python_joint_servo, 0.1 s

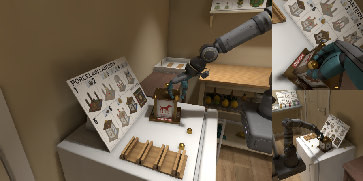R joints 89 -10 105 122 10 20 2, 464 137 134, -1 0 -100, 99 15 -1, 28, tips 13 19 105, 18 59 105, 3 59 105. Torso joints 541. Base. Camera 344 825 459, 39 -83 -40, -91 -41 -3
arm.servo_j([1.560, -0.178, 1.839, 2.121, 0.179, 0.351, 0.038])
arm.gripper.move(0.028)
arm.move_thumb(0.013, 0.019, 0.105)
arm.move_index(0.018, 0.059, 0.105)
arm.move_middle(0.003, 0.059, 0.105)
torso.move(0.541)
base.move(0.000, 0.000, 0.000)

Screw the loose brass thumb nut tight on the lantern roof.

arm.servo_j([2.036, -0.117, 2.218, 2.084, 0.682, 0.460, -0.861])
arm.move_index(0.018, 0.060, 0.105)
arm.move_middle(0.003, 0.060, 0.105)
